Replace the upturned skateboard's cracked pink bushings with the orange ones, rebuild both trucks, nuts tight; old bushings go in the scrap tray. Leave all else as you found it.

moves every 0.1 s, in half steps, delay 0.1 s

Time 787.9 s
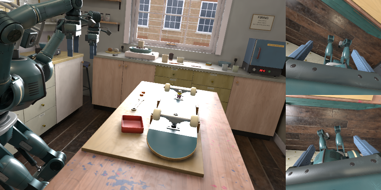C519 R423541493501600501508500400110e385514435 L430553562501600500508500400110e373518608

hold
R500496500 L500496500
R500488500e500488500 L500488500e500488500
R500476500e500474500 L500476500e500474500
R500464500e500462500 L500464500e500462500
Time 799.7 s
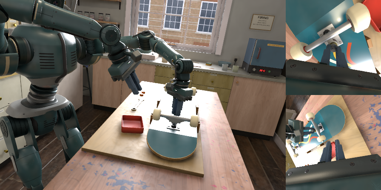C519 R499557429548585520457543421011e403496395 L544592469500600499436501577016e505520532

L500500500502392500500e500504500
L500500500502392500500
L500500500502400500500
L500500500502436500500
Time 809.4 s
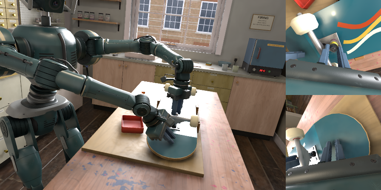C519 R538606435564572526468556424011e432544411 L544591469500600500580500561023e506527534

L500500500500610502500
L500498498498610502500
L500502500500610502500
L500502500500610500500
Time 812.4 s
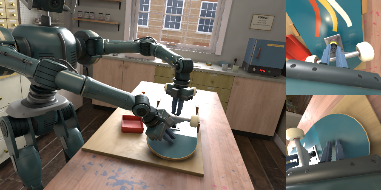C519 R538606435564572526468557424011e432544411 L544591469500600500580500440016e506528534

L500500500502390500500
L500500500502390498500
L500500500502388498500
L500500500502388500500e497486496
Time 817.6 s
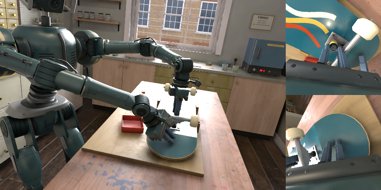C519 R538606435565572526468557424011e432544411 L544591469500600500501500400023e506529534

L502500500500566500500
L502502500500524500500
L500502500
hold
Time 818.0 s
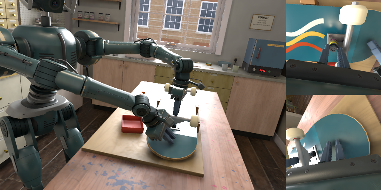C519 R538606435565572526468557424011e432544411 L544591469500600500463500407023e507530534

L500500500500500500477
hold
hold
hold
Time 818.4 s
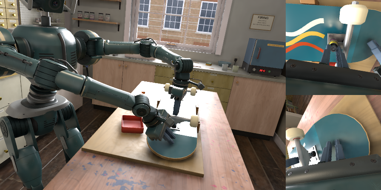C519 R538606435565572526468557424011e432544411 L544591469500600500462500407016e507530534

L500500500500492500500
L500500500500456500500
L500500500500416500500
L502500500500394500500
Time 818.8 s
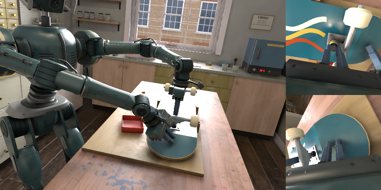C519 R538606435564572527468557424011e432544411 L543591469500600500483500401016e507530534

L502500500500390500500e498488500
L502500500500390498500
L502500500502390498500
L502500500502390498500
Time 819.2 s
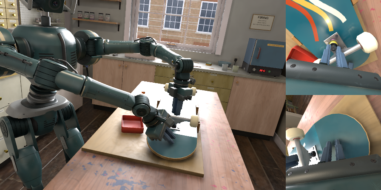C519 R538606435565572527468557424011e432544411 L544591469500600500559500419016e506529534

L500500500502388498500
L500500500502388498500
L500500502502390498500
L500500502502390498500
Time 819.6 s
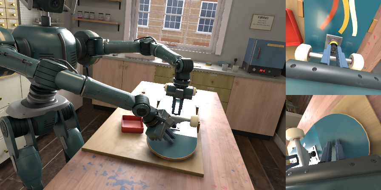C519 R538606435564572527468557424011e432544411 L544591469500600499599500487016e506528534

L500500502502390500500e498488496
L500500502502390500500
L500500502502390500500
L500500502502390500500
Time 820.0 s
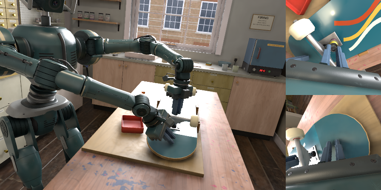C519 R538606435564572527468557424011e432544411 L544591469500600499578501562016e506526534

L500500502502390500500
L498500500502390500500
L498500500504390500500e495486493
L498500500504390500500
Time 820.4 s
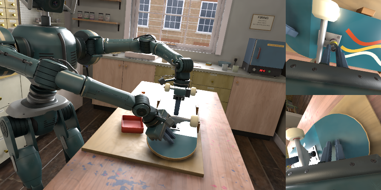C519 R538606435564572527468557424011e432544411 L544591469500600499509501600016e506525534

L498500500502390500500
L498500500502390500500
L498500500502390500500
L498500500502390500500
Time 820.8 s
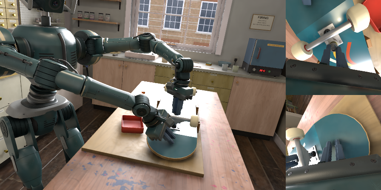C519 R538606435564572526468557424011e432544411 L544591469500600499443501582016e505523533

L498500500502390500500
L500500500502390500500e495484491
L500500498502396500500
L500500498502434500500
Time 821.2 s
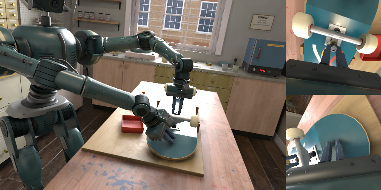C519 R538606435564572526468557424011e432544411 L544591469501600499401501516016e505521532

hold
hold
hold
L500500498500500500510
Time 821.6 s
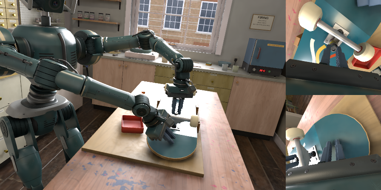C519 R538606435565572526468557424011e432544411 L544591469500600500401500486016e505520532

L500500498500500500507
hold
hold
L502502502502524502500
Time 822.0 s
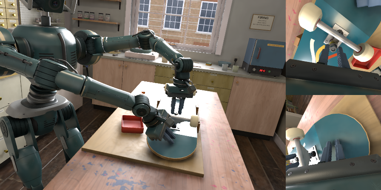C519 R538606435565572526468557424011e432544411 L544591469501600499401500486023e505520532

L500502500502568502500
L500500500500598500500
L502500500498608500500
L502502500500610502500
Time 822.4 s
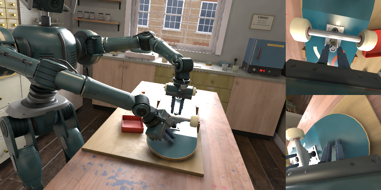C519 R538606435565572527468557424011e432544411 L543591469500600500407500536023e505521532

L500502500500610502500
L500500498498610500500
L500500500500610500500
L502502500500612500500e500502500
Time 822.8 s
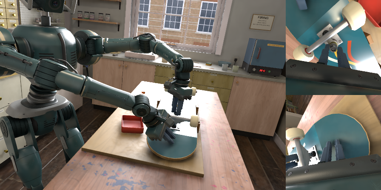C519 R538606435565572527468557424011e432544411 L543591469500600500453500588023e506524533

L502500498500610502500
L502500500500610502500
L500500500500610502500
L500502500498610500500
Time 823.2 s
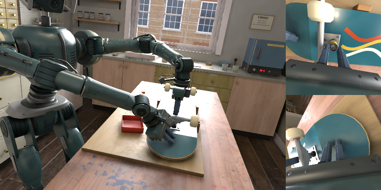C519 R538606435565572527468557424011e432544411 L544591469500600500540500591023e506525533

L500502500498610500500
L500500500500610502500
L500500500500610502500
L500502498500610502500e500504500
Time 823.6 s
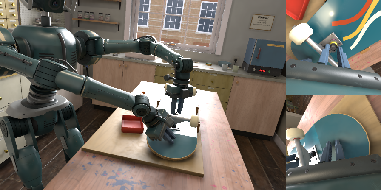C519 R538606435565572526468557424011e432544411 L543591469500600500594500535023e506527534

L502502500500610500500
L502500498500612500500
L500500500500612502500
L500502500500610502500
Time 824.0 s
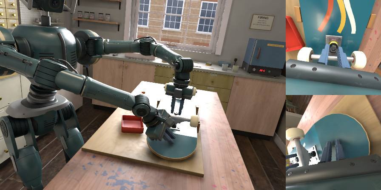C519 R538606435565572526468557424011e432544411 L544591469500600500590500456023e506528534

L502502500498610502500
L502502500498610502500e500500502
L500500500500610500500
L500500498500610500500
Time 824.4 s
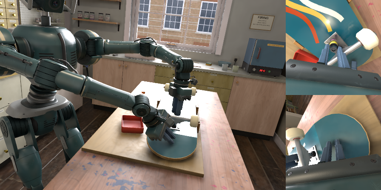C519 R538606435565572526468557424011e432544411 L544591469500600500530500405023e507529534

L500500500500610502500
L502500500500586502500
L502500500500544500500
hold
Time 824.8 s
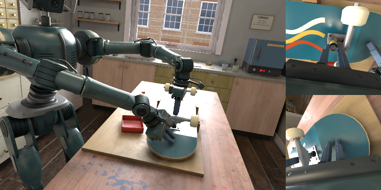C519 R538606435565572526468557424011e432544411 L544591469500600500467500406023e507530534

hold
hold
L500502500500500500477
hold
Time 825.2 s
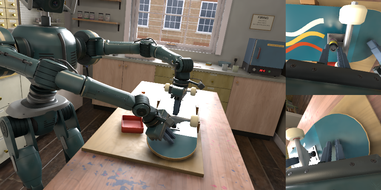C519 R538606435565572526468557424011e432544411 L544591469500600500462500407022e507530534

hold
hold
L500502500500474500500
L500500500500432500500
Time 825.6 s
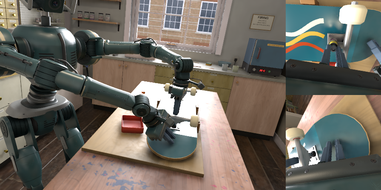C519 R538606435565572526468557424011e432544411 L544591469500600500464500407016e507530534

L500500500500400500500
L500500500500390500500e500490496
L500500500502388500500
L500500500502388498500
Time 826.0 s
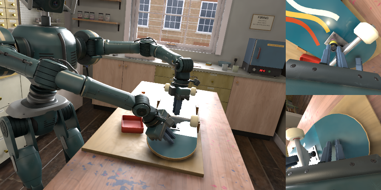C519 R538606435564572527468557424011e432544411 L544591469500600500533500406016e507529534

L500500500502388498500
L500500500502388500500
L500500500502388498500
L500500500502388498500e498490496
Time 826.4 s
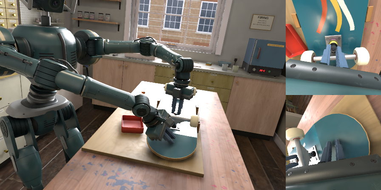C519 R538606435564572527468557424011e432544411 L544591469500600500587500451016e506528534

L500498500502388500500
L500498502502388500500
L500498502502388498500
L500498502502388500500e499488494
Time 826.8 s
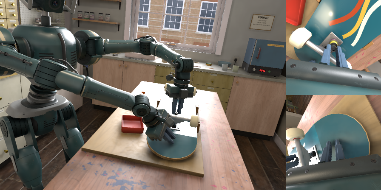C519 R538606435564572527468557424011e432544411 L544591469500600499592500539016e506527534

L500498500502388500500
L500498500502388498500
L500498500502388500500
L498498500502388500500
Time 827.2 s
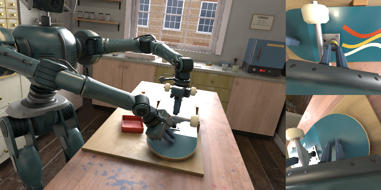C519 R538606435564572527468557424011e432544411 L544590469500600499535501594016e506525534

L498498500502388500500
L498496500502388500500e497486494
L498496500502388500500
L498496500502388500500
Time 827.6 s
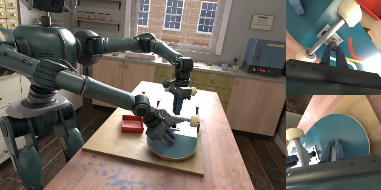C519 R538606435564572526468557424011e432544411 L544590469500600499464501593016e506523533

L498496500502388500500
L500496500502388500500
L500498500502412500500
L500502500502454500500
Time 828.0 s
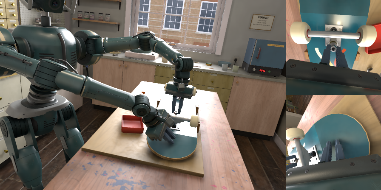C519 R538606435564572526468557424011e432544411 L544590469500600500407501538016e505521533

hold
hold
hold
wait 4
L502488502
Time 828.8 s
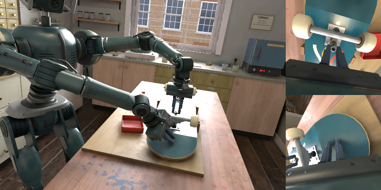C519 R538606435565572526468557424011e432544411 L544590469500600500402500519016e505521532

L501474506500502500500
L501472522
L503480543500504500500
L506492569500506502500e498486564
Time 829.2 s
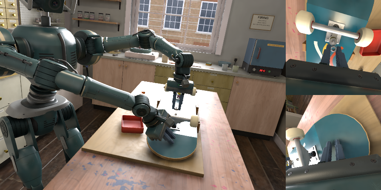C519 R538606435565572527468557424011e432544411 L544585473501600500402501520016e505519534

L506500587500506502500
L505506593500506502500
L504514587500506500500
L504536565500506500500
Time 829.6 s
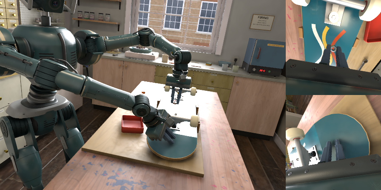C519 R538606435565572526468557424011e432544411 L544585488500600500403500524016e504518550

L501560540500506500500e502536534
L500572518502506500500e507542513
L502570504e506534499
L502554498500502500500e505520493
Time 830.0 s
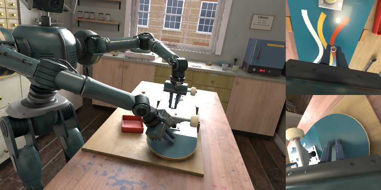C519 R538606435565572526468557424011e432544411 L544596498500600500404500528016e504524559

L502536500
L500516500
L500506500
hold
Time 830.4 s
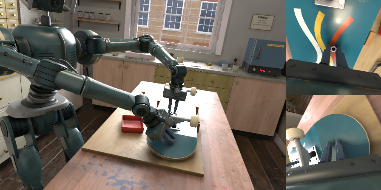C519 R538606435565572526468557424011e432544411 L545604498500600500404500529016e504527558

hold
L500506500500500500517
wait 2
L502500500
L502490500
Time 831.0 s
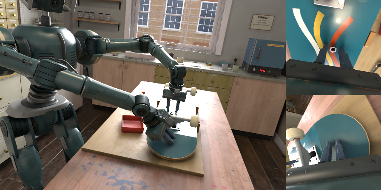C519 R538606435565572526468557424011e432544411 L544604498501600500404501529032e504527558

L502474498
L501450490500502500500
L500426480500506500500
L497424455500506502500
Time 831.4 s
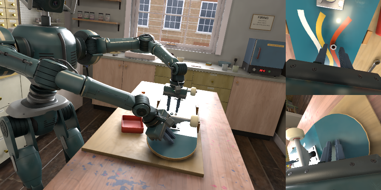C519 R538606435565572526468557424011e432544411 L545599498501600500404501530033e504525558

L497440425500506502500
L495466405502508500500
L496488399502508500500
L496504413500506500500
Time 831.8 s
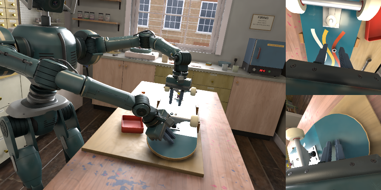C519 R538606435565572526468557424011e432544411 L544586484500600500406500534033e505520547

L497512437
L500512466
hold
L500502498
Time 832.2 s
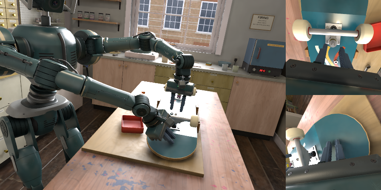C519 R538606435565572527468557424011e432544411 L544587470500600500407500537033e505522533

L500502500500502500500
hold
hold
L502510500
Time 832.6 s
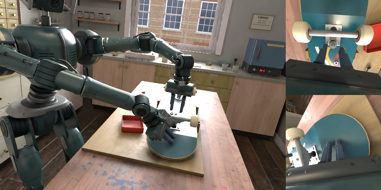C519 R538606435565572526468557424011e432544411 L543588469500600500407500538033e505522533

L502520500
L502530500
L502534500
L502530500
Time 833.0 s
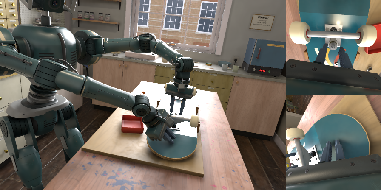C519 R538606435565572526468557424011e432544411 L544591469500600500407500538033e506524533

L500520500
L500510498
hold
hold
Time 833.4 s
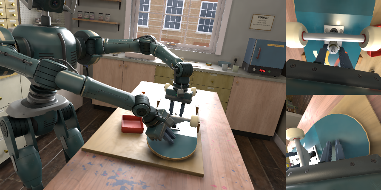C519 R538606435565572526468557424011e432544411 L544595469500600500407500538033e506526532

L500500500500500500467
hold
hold
hold
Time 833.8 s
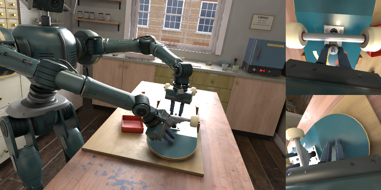C519 R538606435565572526468557424011e432544411 L544596469500600500407500538025e506526532

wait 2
L502494500
L502488500
L502482500
L500482500
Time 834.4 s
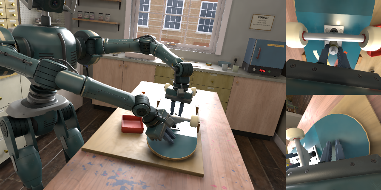C519 R538606435565572527468557424011e432544411 L544595469500600500407500538024e506526532

L500488500
L500494500
hold
hold
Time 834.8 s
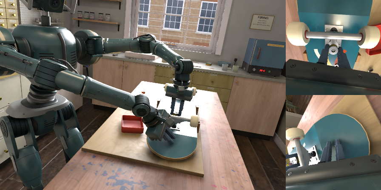C519 R538606435565572527468557424011e432544411 L544592469500600500407500538024e506525533

L502486500e496486500
L502472502
L501462510500508500500
L499464524500518500500
